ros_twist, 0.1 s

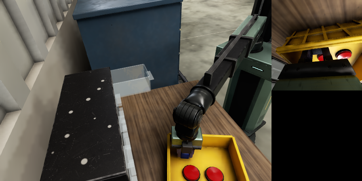R 782 252 32, 0 0 -100, -76 65 0, 29. Camera 1075 505 608, -36 -70 -61, -84 53 -11

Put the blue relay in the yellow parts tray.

twist: {linear: {x: 0.000, y: 0.000, z: 0.000}, angular: {x: 0.00, y: 0.00, z: 0.00}}
gripper: {position: 0.041}
